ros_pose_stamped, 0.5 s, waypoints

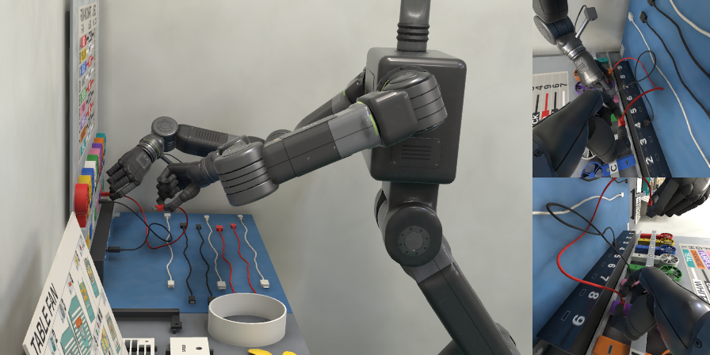R 666 -179 98, 75 17 -64, -23 97 0, 7, tips 19 31 105, 19 61 107, 7 45 64, -10 42 56, -23 41 51. L 514 -30 120, 66 39 -64, -51 86 0, 5, tips 17 -33 106, 19 -61 108, 6 -45 62, -10 -43 55, -23 -42 51. Base. Camera 239 1630 601, 2 -97 -23, -100 -4 6
right_pose: {position: {x: 0.6660, y: -0.1793, z: 0.0984}, orientation: {x: -0.104, y: 0.900, z: 0.047, w: 0.421}}
right_gripper: {position: 0.0066}
right_thumb: {thumb_x: 0.0188, thumb_y: 0.0314, thumb_z: 0.1054}
right_index: {index_x: 0.0193, index_y: 0.0613, index_z: 0.1069}
right_middle: {middle_x: 0.0066, middle_y: 0.0448, middle_z: 0.0640}
right_ring: {ring_x: -0.0105, ring_y: 0.0424, ring_z: 0.0565}
right_little: {little_x: -0.0226, little_y: 0.0415, little_z: 0.0511}
left_pose: {position: {x: 0.5138, y: -0.0301, z: 0.1197}, orientation: {x: -0.237, y: 0.875, z: 0.111, w: 0.407}}
left_gripper: {position: 0.0050}
left_thumb: {thumb_x: 0.0174, thumb_y: -0.0333, thumb_z: 0.1059}
left_index: {index_x: 0.0187, index_y: -0.0612, index_z: 0.1076}
left_middle: {middle_x: 0.0063, middle_y: -0.0455, middle_z: 0.0623}
left_ring: {ring_x: -0.0102, ring_y: -0.0432, ring_z: 0.0552}
left_little: {little_x: -0.0226, little_y: -0.0423, little_z: 0.0509}
base: {forward: 0.0000, left: 0.0000, turn_left: 0.000}

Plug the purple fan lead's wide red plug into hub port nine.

right_pose: {position: {x: 0.6575, y: -0.1810, z: 0.0978}, orientation: {x: -0.104, y: 0.900, z: 0.047, w: 0.422}}
right_gripper: {position: 0.0067}
right_thumb: {thumb_x: 0.0178, thumb_y: 0.0315, thumb_z: 0.1063}
right_index: {index_x: 0.0188, index_y: 0.0617, index_z: 0.1073}
right_middle: {middle_x: 0.0066, middle_y: 0.0433, middle_z: 0.0729}
right_ring: {ring_x: -0.0104, ring_y: 0.0404, ring_z: 0.0648}
right_little: {little_x: -0.0219, little_y: 0.0397, little_z: 0.0576}
left_pose: {position: {x: 0.5139, y: -0.0301, z: 0.1196}, orientation: {x: -0.237, y: 0.875, z: 0.111, w: 0.407}}
left_gripper: {position: 0.0000}
left_thumb: {thumb_x: 0.0189, thumb_y: -0.0433, thumb_z: 0.1008}
left_index: {index_x: 0.0199, index_y: -0.0521, index_z: 0.1033}
left_middle: {middle_x: 0.0063, middle_y: -0.0455, middle_z: 0.0624}
left_ring: {ring_x: -0.0104, ring_y: -0.0428, ring_z: 0.0552}
left_little: {little_x: -0.0222, little_y: -0.0422, little_z: 0.0511}
